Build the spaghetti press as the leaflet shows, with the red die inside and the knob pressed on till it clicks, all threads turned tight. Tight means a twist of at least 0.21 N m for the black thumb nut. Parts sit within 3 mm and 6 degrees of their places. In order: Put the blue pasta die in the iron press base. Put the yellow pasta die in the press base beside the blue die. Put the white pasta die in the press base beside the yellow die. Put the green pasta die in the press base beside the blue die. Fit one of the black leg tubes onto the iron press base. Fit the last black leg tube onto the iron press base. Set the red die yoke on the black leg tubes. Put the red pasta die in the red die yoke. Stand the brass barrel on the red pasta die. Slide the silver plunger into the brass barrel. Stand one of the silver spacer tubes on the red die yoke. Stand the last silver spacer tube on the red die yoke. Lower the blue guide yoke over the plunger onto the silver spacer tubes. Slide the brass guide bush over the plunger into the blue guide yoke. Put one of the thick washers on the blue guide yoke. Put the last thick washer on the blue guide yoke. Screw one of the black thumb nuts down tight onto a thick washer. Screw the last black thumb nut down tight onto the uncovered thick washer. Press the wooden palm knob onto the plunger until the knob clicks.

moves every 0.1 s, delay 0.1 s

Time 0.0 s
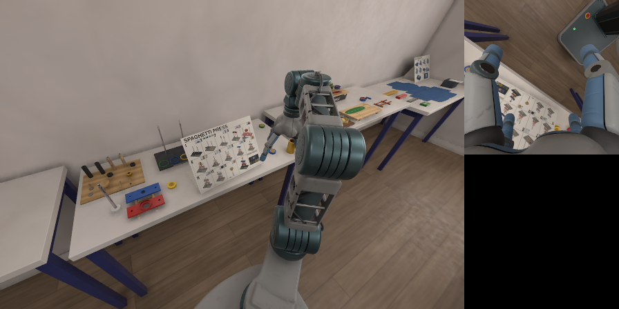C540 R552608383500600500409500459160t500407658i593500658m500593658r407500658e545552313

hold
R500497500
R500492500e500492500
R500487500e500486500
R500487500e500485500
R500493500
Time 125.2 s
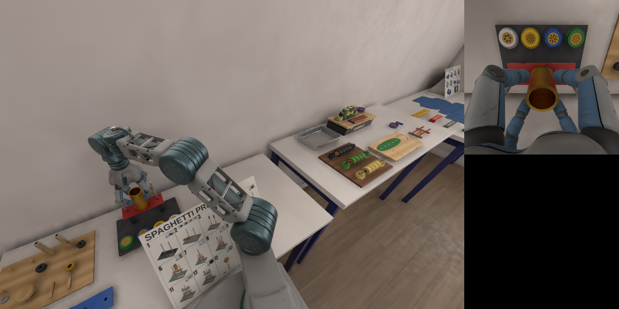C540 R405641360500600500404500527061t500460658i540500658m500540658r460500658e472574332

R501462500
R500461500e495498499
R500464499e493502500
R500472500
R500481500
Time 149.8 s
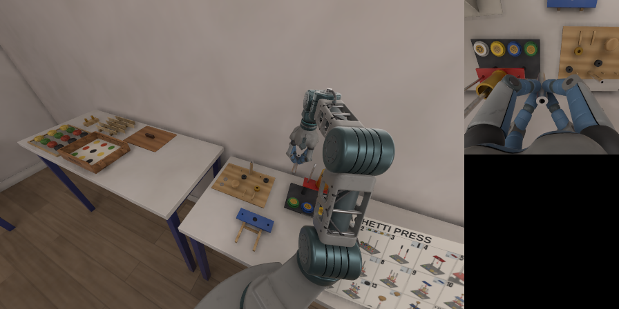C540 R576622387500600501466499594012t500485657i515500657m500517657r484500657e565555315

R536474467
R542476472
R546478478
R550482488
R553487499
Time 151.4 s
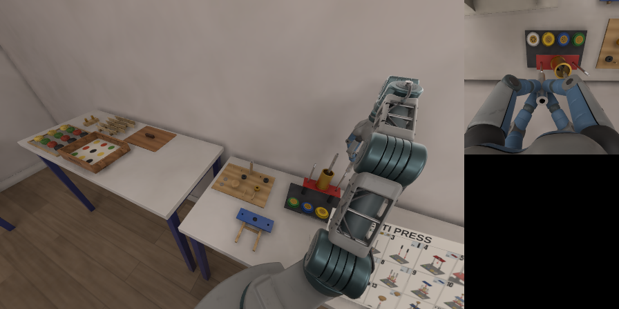C540 R622611378500600500466500594012t500485657i515500657m500517657r484500657e583562319

R501503503t500510495i483501491r517501491
R501504502i483501491r517501491
R500504501i483501490m500480489r517501490
R499504500i483501490r517501490
R500504500i483501491r517501491
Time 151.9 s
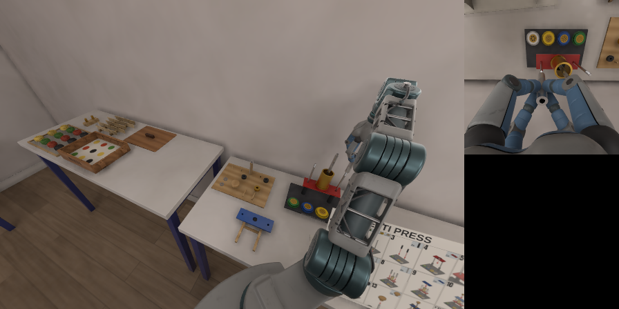C540 R622613379500600500466500594012t500485657i515500657m500517657r484500657e584562320

R500504500i483501491m500481490r517501491
R500504500i483501491r517501491
R499503500i483501490m500480489r517501490
Ri483502490r517501490
Ri483502490r517502490
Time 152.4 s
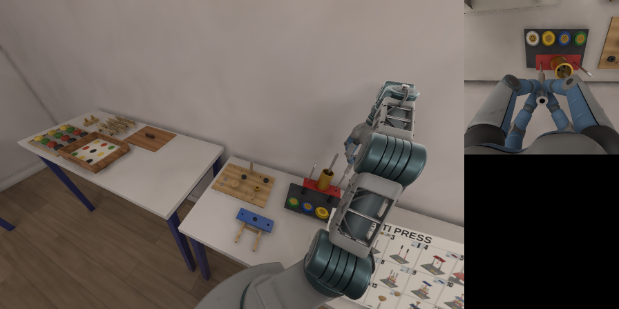C540 R622615379500600500466500594012t500485657i515500657m500517657r484500656e584562319

Ri483502491m500481490r517502491
Ri483502491r517502491
R500505500i483502490r517502490
R500516499i483502490m500480489r517502490
R501528499i483502490r517502490
R501538499i483502490r517502490
R500544499i483502490r517502490
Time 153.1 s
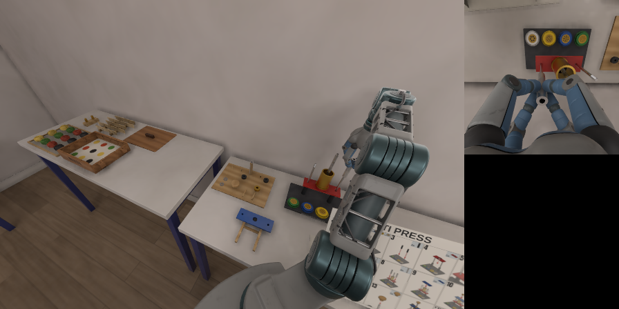C540 R623624379500600500466500594012t500485657i515500657m500517657r484500656e584562318

R500544500i483502490r517502490
R500537500i483502490r517502490
R500529500i483502490r517502490
R500519500t500505498i491501496m500490496r509501496
R500509500t500501500i499500500m500501500r500500501
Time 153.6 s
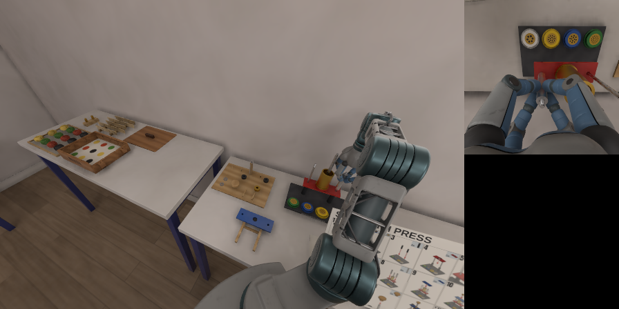C540 R623643379500600500466500594012t500485657i515500657m500517657r484500656e585564319

Rt500498500i502500500m500502500r498500500
Rt500496499i504500499m500504499r496500499
Rt500493499i506500499m500505499r494500499
Rt500493500i506500500r494500500
Rt500496501r497500501
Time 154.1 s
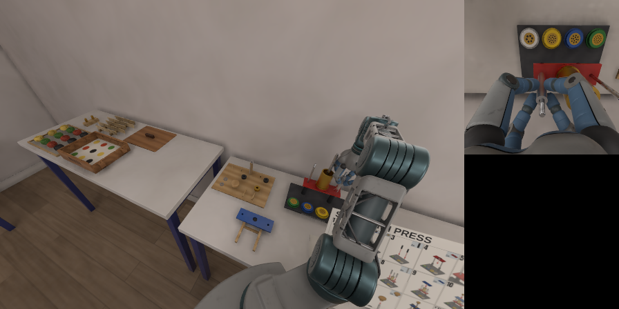C540 R623644379500600500466500594024t500479657i521500657m500522657r478500656e585564319

R500498500
R500487500
R500473500t500498500i502500500m500502500r498500500
R499460500e498497496
R499452500
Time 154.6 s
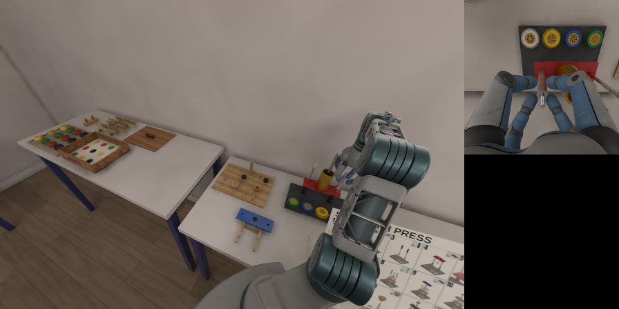C540 R623637379500600500466500594030t500475658i524500657m500524657r475500657e584563317

R497448500
R493447502
R486448505
R478452507
R466462511
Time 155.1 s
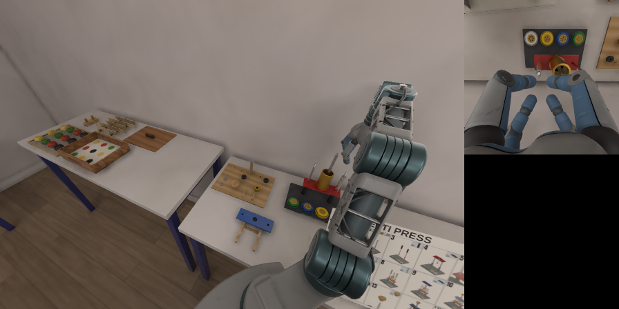C540 R619610380500600501466499594032t500474657i525500657m500525657r474500657e581561321

R456475514
R451488518
R450499522
R452508525
R453514527
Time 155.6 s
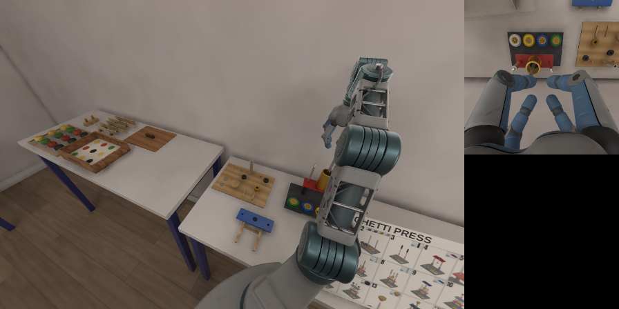C540 R595601389500600500466500594032t500474657i525500657m500525657r474500657e570559326

R456519528
R459523529
R461527528
R461529527
R461530525
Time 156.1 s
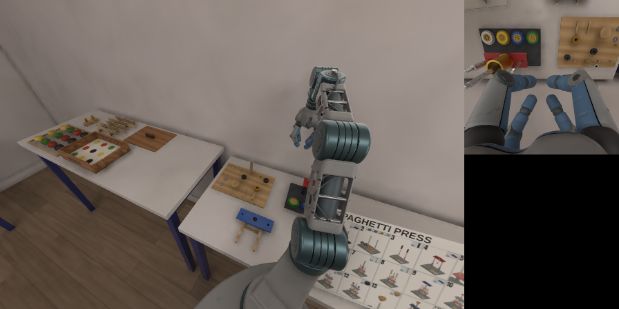C540 R573613404500600500466500594032t500474657i525500657m500525657r474500657e561561335

R461532524
R462533523
R463534521
R463534520
R463535519
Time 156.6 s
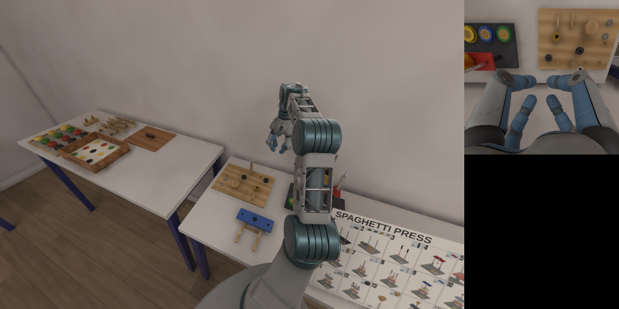C540 R553631416500600500466501594032t500474657i525500657m500525657r474500657e551565345

R463536519
R464537519
R467535517
R472532514
R480527511
